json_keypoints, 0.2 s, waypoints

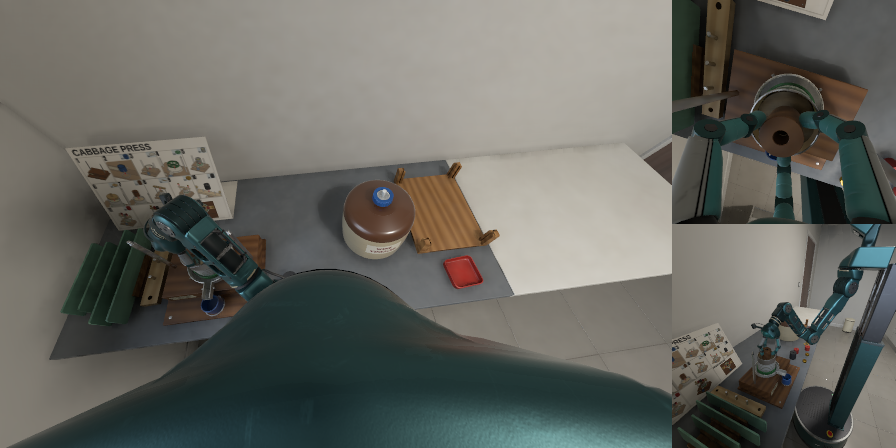R 392 355 178, 13 14 -98, -22 -96 -17, 47, tips 0 -33 152, 26 15 153, -28 16 152. Base. Camera 96 -8 749, 49 -6 -87, -11 -99 0
{"arm": {"points": [376.1, 337.6, 296.0, 399.2, 386.7, 184.0, 384.5, 322.7, 172.7], "thumb": [0.0, -32.8, 152.4], "index": [25.5, 14.7, 152.8], "middle": [-28.3, 16.3, 152.5]}, "base": [0.0, 0.0, 0.000]}

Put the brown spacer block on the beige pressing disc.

{"arm": {"points": [376.3, 337.5, 294.7, 399.6, 387.4, 182.7, 384.3, 321.4, 171.2], "thumb": [0.0, -34.3, 152.3], "index": [26.2, 15.0, 152.5], "middle": [-28.8, 16.0, 152.1]}}
